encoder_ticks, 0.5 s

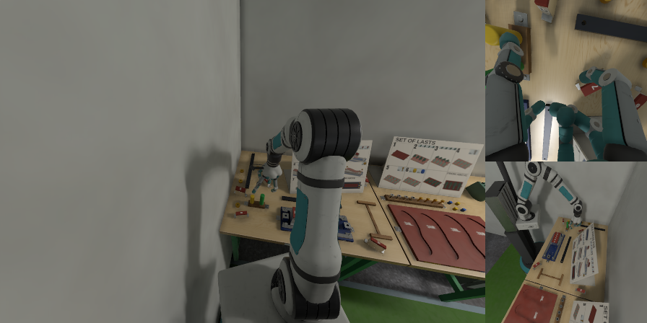R joints 12 24 113 0 43 56, 534 -101 877, 0 0 -100, 37 -93 0, 80, tips 0 -107 138, 45 -15 146, -9 -13 117, 13 -18 90, -45 -14 147. Torso joints 623. Base. Camera 22 168 1574, 70 -16 -69, -23 -97 0
2186,2319,3332,2049,2541,2684,80,0,-107,138,45,-15,146,-9,-13,117,13,-18,90,-45,-14,147,623,0,0,2048

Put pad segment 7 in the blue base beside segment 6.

2176,2346,3288,2007,2542,2740,81,0,-107,139,45,-15,147,-10,-14,113,12,-17,93,-45,-15,147,623,0,0,2048
